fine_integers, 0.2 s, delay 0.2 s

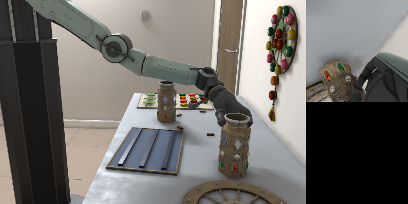R 725 424 104, 73 -67 -13, 51 66 -56, 5, tips 22 39 129, 24 73 131, 8 53 86, -13 48 77. Camera 1261 -188 431, -82 50 -29, 52 85 1
72466,42353,10404,1362,17976,-9854,479,2225,3930,12891,2429,7330,13080,840,5308,8552,-1345,4828,7661

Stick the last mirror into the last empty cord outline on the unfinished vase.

71519,43046,10816,1361,17975,-9853,1278,2224,3268,12941,2320,8015,13083,744,5227,8869,-1346,4843,7945
